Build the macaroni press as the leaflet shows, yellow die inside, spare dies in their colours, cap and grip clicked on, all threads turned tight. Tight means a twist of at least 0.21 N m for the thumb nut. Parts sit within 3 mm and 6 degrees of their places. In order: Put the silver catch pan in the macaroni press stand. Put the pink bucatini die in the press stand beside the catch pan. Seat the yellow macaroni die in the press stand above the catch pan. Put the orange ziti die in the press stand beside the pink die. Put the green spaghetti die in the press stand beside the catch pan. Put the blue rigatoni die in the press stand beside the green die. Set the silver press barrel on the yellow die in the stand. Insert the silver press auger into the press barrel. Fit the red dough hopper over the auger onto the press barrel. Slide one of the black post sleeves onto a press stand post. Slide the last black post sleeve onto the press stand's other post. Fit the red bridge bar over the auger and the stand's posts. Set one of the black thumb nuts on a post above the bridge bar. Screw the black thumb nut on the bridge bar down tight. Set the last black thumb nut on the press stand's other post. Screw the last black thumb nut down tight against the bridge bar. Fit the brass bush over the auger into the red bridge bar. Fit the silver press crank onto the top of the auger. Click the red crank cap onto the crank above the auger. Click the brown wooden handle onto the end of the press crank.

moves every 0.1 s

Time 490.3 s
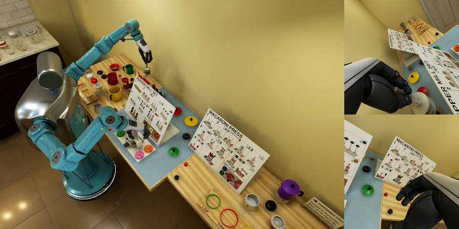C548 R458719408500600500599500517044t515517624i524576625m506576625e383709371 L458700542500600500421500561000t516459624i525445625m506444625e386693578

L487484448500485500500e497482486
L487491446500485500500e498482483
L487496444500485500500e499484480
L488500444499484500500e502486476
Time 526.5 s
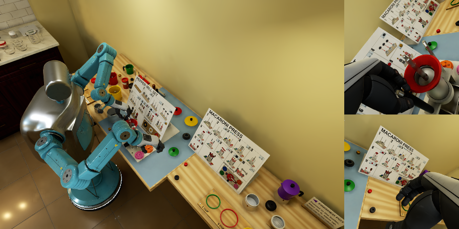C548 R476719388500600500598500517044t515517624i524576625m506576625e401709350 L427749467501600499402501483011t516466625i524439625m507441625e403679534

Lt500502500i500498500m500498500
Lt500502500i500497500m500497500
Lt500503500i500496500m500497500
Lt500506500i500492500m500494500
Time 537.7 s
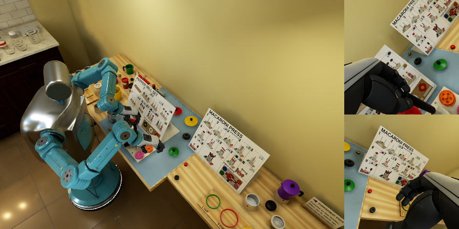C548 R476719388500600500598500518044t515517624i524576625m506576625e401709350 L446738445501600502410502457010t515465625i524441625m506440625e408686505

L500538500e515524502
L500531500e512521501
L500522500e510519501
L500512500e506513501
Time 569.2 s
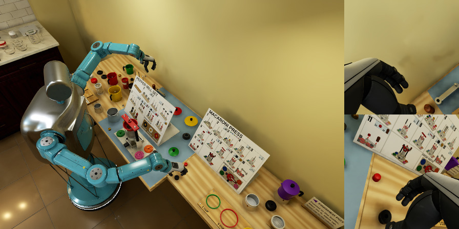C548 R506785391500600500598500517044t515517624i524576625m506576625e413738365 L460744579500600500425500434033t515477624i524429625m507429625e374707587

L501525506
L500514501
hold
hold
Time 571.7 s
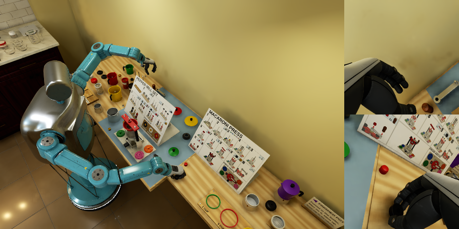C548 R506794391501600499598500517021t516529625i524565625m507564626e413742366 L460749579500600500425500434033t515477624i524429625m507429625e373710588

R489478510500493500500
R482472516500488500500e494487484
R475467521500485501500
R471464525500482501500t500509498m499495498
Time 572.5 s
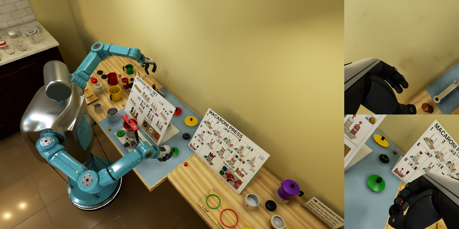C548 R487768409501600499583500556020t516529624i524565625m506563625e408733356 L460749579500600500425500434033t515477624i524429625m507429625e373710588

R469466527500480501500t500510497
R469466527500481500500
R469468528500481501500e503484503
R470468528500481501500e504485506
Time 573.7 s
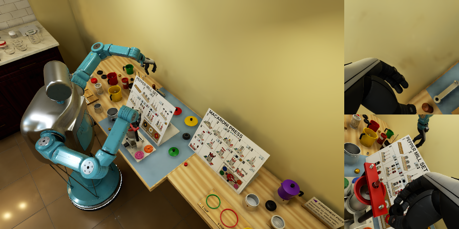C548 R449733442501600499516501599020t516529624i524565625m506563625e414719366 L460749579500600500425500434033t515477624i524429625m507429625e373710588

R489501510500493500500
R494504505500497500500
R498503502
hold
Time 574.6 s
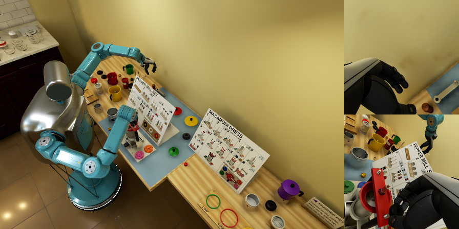C548 R446736445501600500509500600020t516529624i524565625m506563625e414721367 L460749579500600500425500434033t515477624i524429625m507429625e373710588

R500511500
R500508500500500500500e498501496
R500507500
R500506500
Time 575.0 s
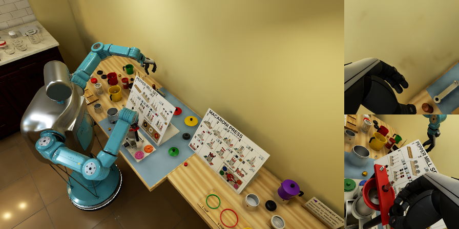C548 R446740445500600500509500600020t515529624i524564625m506563625e414723366 L460749579500600500425500434033t515477624i524429625m507429625e373710588

R500507500500504500500
R500505500500522500500
R500502500500542500500
R500501500500552500500
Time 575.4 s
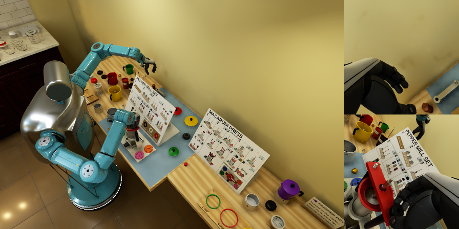C548 R446742445500600500538500593020t514529624i524564625m506563625e412722362 L460749579500600500425500434033t515477624i524429625m507429625e373710588

R500501500500551500500
R501501500501533500500
R501501500501513500500
L501500500
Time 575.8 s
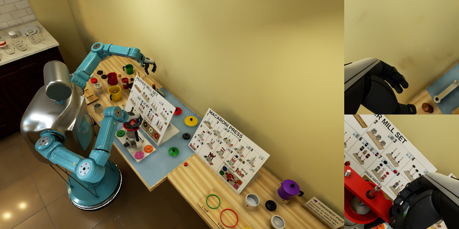C548 R446742445500600501576499564020t514528624i524564625m506563625e411717361 L460749579500600500425500434033t515477624i524429625m507429625e373710588

hold
Rt502511498
Rt501505499i500498499m500498499
Rt499500500i500499500m500499500
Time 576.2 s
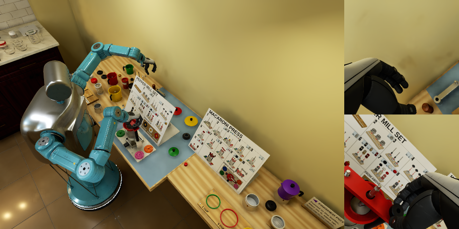C548 R446742445501600501577499564020t515528624i524564625m506563625e411717361 L460749579500600500425500434033t515477624i524429625m507429625e373710588

Rt500499500i500501500m500501500
Rt500499500i500502500m500502500
Rt500498500i500503500m500503500
Rt500497500i500503500m500503500
Rt500492500i500509500m500509500
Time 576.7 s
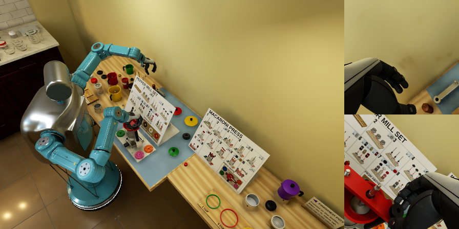C548 R446742445500600501577499564026t514525624i524567625m506566625e411717361 L460749579500600500425500434033t515477624i524429625m507429625e373710588

Rm500509500
Rt501495500
Ri500503500
hold
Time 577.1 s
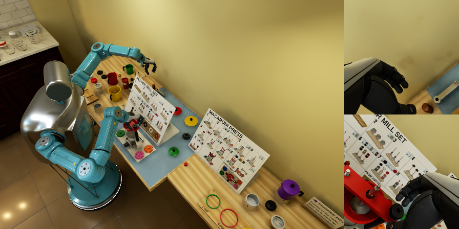C548 R446742445500600501576499564041t515518624i524575625m506575625e411717361 L460749579500600500425500434033t515477624i524429625m507429625e373710588

hold
R497500498t500501500i500499500
R492501494
R493502488
R501501482
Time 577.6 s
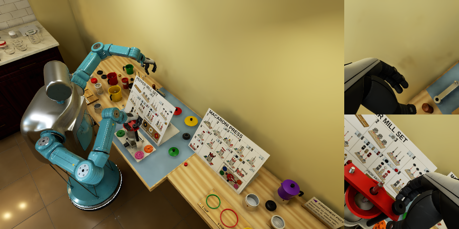C548 R444742442500600501576499565041t515519624i524576625m506575625e409718359 L460749579500600500425500434033t515477624i524429625m507429625e373710588

R505501481
R501501481i498494500m501499501
R494501486i498491500
R488501491i498490499
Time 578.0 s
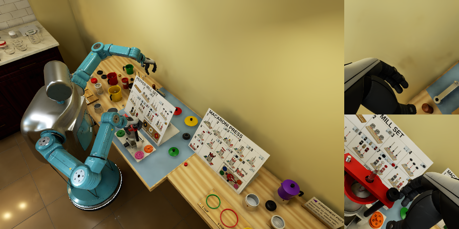C548 R445742436501600501577499564043t515519624i523580626m507575626e406719354 L461749579500600500425500434033t515477624i524429625m507429625e373710588

R484501499i499489499
R481500508i501493499e499493500
R480500517e505492509
R483500522e509494514
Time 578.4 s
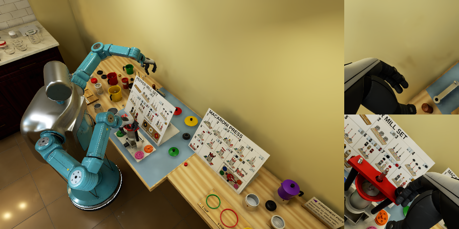C548 R439742437501600501577499563036t515519624i523567624m505573625e405717353 L460749579500600500425500434033t515477624i524429625m507429625e373710588

R489502524i502504501e511496516
R496504522i501504501m501507502
R506505516i500504501m502511503
R513505509i500503500m501513503
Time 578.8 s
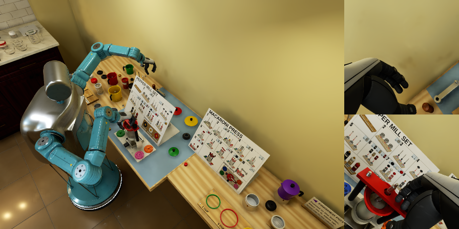C548 R436742445501600501576499564034t515520624i524572626m506566623e409716359 L460749580500600500425500434033t515477624i524429625m507429625e373710588

R518504500m501515503
R521502491i500501500m500513503
R521501483m499508501
R516501479
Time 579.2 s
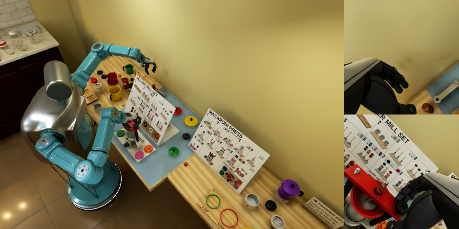C548 R443742443500600501576499565044t515520624i525576626m508582627e409717359 L460749580500600500425500434033t515477624i524429625m507429625e373710588

R509500480m499495499
R502500482i498494499m499493499
R494501486i498491499
R488501491i499490499
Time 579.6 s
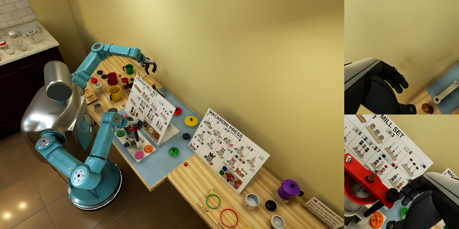C548 R445742436500600501577499564044t515519624i523580626m506576625e406719354 L461749579500600500425500434033t515477624i524429625m507429625e373710588

R484500499i500489499
R481500508m500499500
R479500517i501495499
R483500522i502502500
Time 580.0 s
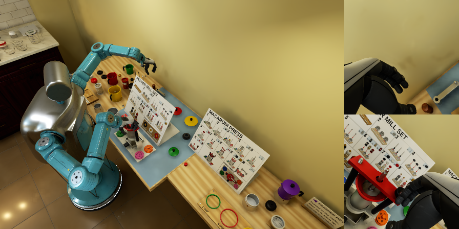C548 R439742437501600501577499563036t515519624i523568624m505573625e406718353 L460749579500600500425500434033t515477624i524429625m507429625e373710588

R490502523i501504500
R497503521i501504501m501508502
R506504516i500504501m502511503
R512504509m502512504e506499511
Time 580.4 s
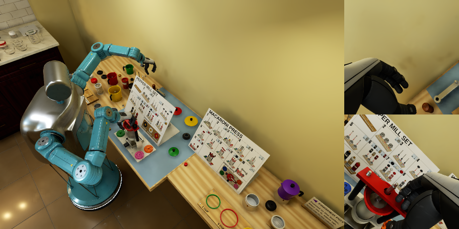C548 R436742445501600501576499564035t515520624i524573625m506566622e409716359 L460749580500600500425500434033t515477624i524429625m507429625e373710588

R517504501m501514504e502499504
R521503492m500514504
R522502483m500510502
R518501478m499502500
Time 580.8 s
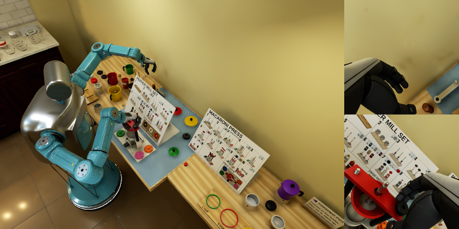C548 R443742443500600501576499565044t515520624i524576626m508582627e409717359 L460749580500600500425500434033t515477624i524429625m507429625e373710589

R509500479m499496499
R501500482m499493498
R493501487i499492499
R488501492i499490499
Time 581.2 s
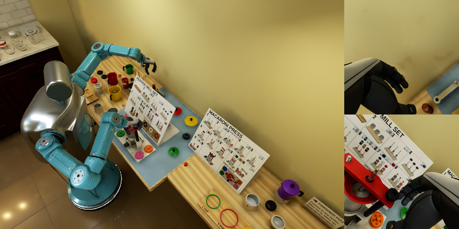C548 R445742436500600501577499564044t515519624i523580626m507576625e406718354 L461749579500600500425500434033t515477624i524429625m507429625e373710588

R484500499i500489499
R480500508i501491499
R480500517
R484501522
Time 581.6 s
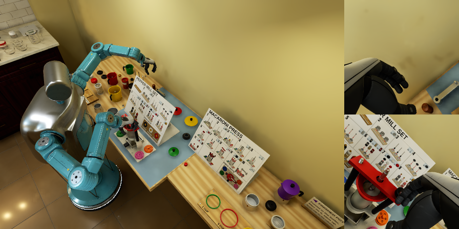C548 R438742437501600501577499564036t515519624i523568624m506572624e405718353 L460749579500600500425500434033t515477624i524429625m507429625e373710588

R490501523i501503501m501502501
R497502521i500505501
R506503515m501509503
R512503509i500503500m501510503
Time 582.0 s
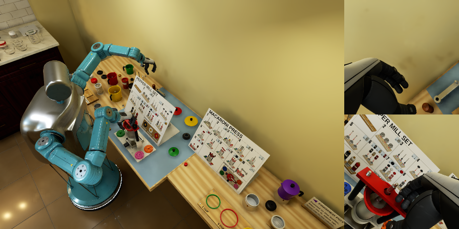C548 R436742445501600501576499564035t515520624i524573625m507567623e409716359 L460749580500600500425500434033t515477624i524429625m507429625e373710588

R517503501m500512504
R521503492m500514504
R521503487m500514504
R513504489m498506501
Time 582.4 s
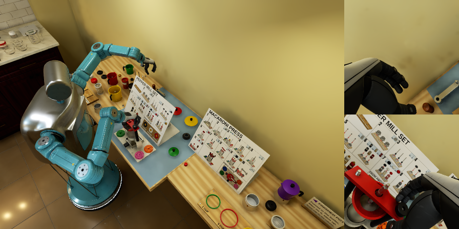C548 R443742443500600501576499565043t515520624i524574625m508581627e410718359 L460749580500600500425500434033t515477624i524429625m507429625e373710589

Rm498498500
Rm499494499
Ri499497500m500493498
R501500498m500495499
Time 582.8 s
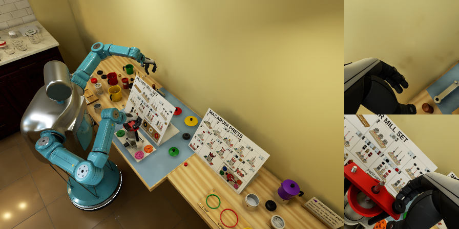C548 R444743443500600501576499565043t515519624i524576625m507578626e410718359 L460749579500600500425500434033t515477624i524429625m507429625e373710588

R504500491i499496500m500496499
R508500483m500496499e492498489
R505500480i498494499m500496499e491499488
R497500483i498491499m500499500
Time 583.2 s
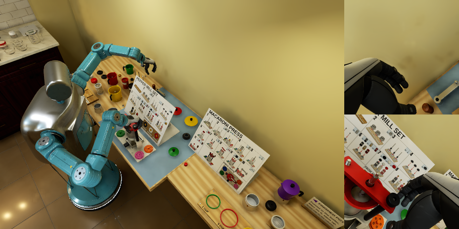C548 R446742438500600501576499564042t515519624i524580626m507574625e407718355 L460749580500600500425500434033t515477624i524429625m507429625e373710588

R490500489i499490499m500501500
R487500494i500490499
R490500494
R496500493
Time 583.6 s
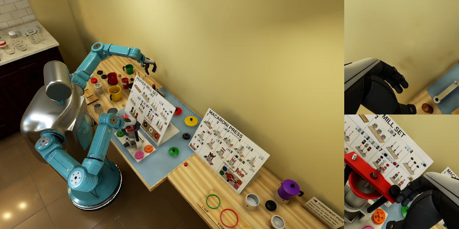C548 R442742434500600501577499564038t515519624i523569625m507575625e404718351 L460749579500600500425500434033t515477624i524429625m507429625e373710588

R507500497i501502500
R515500504i501505500
R516501512
R511501518
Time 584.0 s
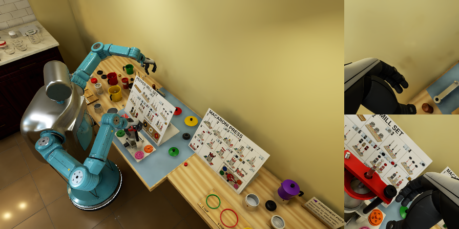C548 R447742435500600501576500564039t515519624i524573625m507575625e406719354 L460749579500600500425500434033t515477624i524429625m507429625e373710588

R502501525
R495501528500496500500
R495502519500478500500
R498501507500457500500t500503500i500499500m500498500
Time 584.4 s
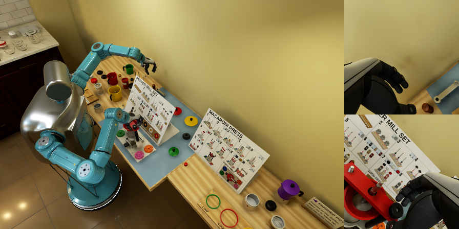C548 R446743445500600500568500574040t515520624i524574625m507575625e411719361 L460749580500600500425500434033t515477624i524429625m507429625e373710588

R500500500500446500500i500500501m500499500
R501500500501447500500t501511498i499496500m500495499
R500500501501465500500t500502500i500497500m500497500
R500500500500486499500t500508498i500496499m500496499e502500504
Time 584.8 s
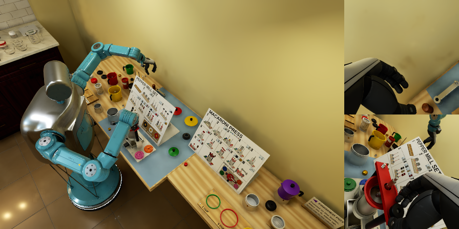C548 R446743445499600501507499600030t516526624i523571625m507571625e414725365 L460749579500600500425500434033t515477624i524429625m507429625e373710588

Rt501516496i499493498m499493498
R500500500500500500500t501518495i499492498m499492497
Rt502518495i499493499m500493498
Rt502518494i499494499m500494498
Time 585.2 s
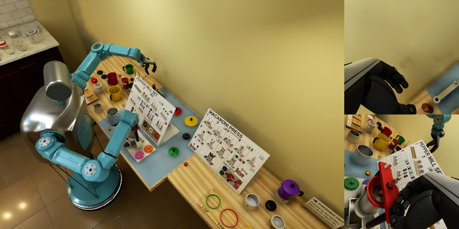C548 R446743444499600501505499600020t516530623i523566624m506565623e414724365 L460749579500600500425500434033t515477624i524429625m507429625e373710588

Rt502519494
R500500502500503499500t502522493i499491498m500492498
R500500502499520499500
R500500502499538500500t502523492
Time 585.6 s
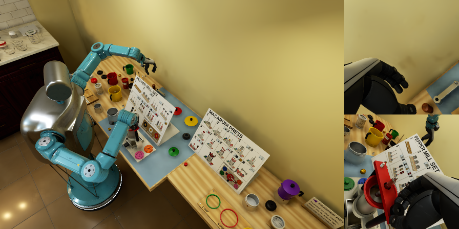C548 R446743444500600499523501597020t516530623i523565624m506565624e413724364 L460749579500600500425500434033t515477624i524429625m507429625e373710588

R500500501500547500500
R501500501501549500500
R501500501501550499500
R501500501500550499500
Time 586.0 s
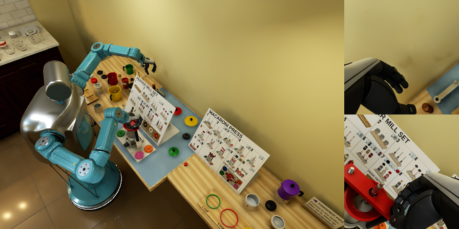C548 R446743445500600500580500560019t515531623i523565624m507565624e411717361 L460749579500600500425500434033t515477624i524429625m507429625e373710588

R502500501500550500500e507477521
R502500501500549500500
R502500500500549499500e509476535
R502500500500547499500e504467535 Le500500500
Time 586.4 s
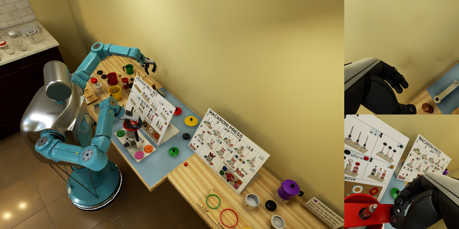C548 R446743445500600501600500495019t514531623i523564624m507565624e414708372 L460749579500600500425500434033t515477624i524429625m507429625e373710588

R502500499499531499500
Re499488510
Rt506523492m499490497
R502500498500501500500
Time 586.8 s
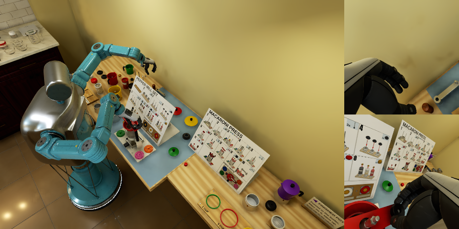C548 R446743445500600500597500477019t513531623i523564624m506565624e414702378 L460749579500600500425500434033t515477624i524429625m507429625e373710588

hold
hold
R501500499500522500500e495476519
R501500499500541500500t507523492e489457538
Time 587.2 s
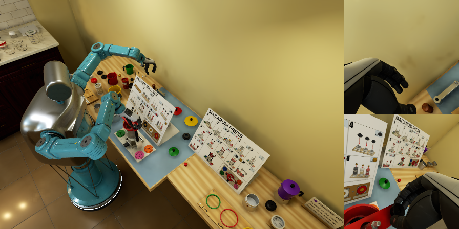C548 R446743445500600501591500459019t514531623i523564624m506565624e414698381 L460749579500600500425500434033t515477624i524429625m507429625e373710588

R501500498499534499500
hold
R501500497500503500500
hold
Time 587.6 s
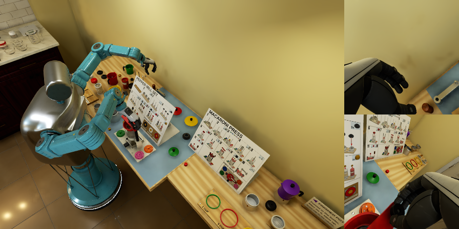C548 R446743445501600500581500441019t514531623i523564624m506566625e412691389 L460749580500600500425500434033t515477624i524429625m507429625e373710588

hold
Rt503512497i499496499m500495498
Rt500499500i500500501m500499500
Ri500501500m500501500
Rt501499500i500502500m500502500
Rt501500500i500503500m500503500
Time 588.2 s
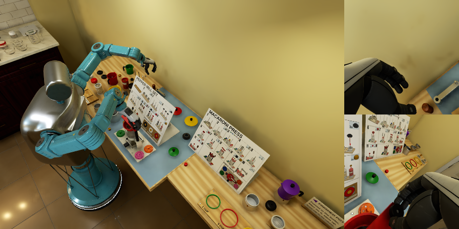C548 R446743445501600500580500440023t514527624i523565625m506566625e412691388 L460749579500600500425500434033t515477624i524429625m507429625e373710588

Rt500499500i500503500m500503500
Rt500499499
Ri500500499
Ri500499500
Ri500499500
